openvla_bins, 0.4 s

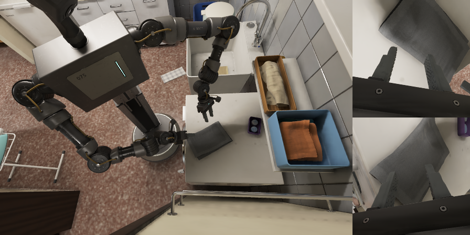R 83 111 984, 76 3 65, 63 -26 -73, 46. L 202 0 1008, 32 78 54, -63 60 -49, 46. Base. Camera 1042, -12 -39 -91

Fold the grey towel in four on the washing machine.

131 141 122 105 113 98 117 123 135 124 142 168 151 118 128 128 128
